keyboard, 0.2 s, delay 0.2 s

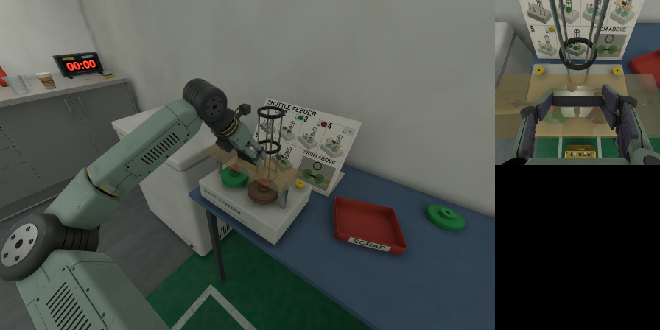R 3 334 511, 36 82 45, 78 0 -63, 79. Base. Camera 515, 0 59 80, 100 0 0

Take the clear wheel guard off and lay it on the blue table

> d5 r1 s7 x13
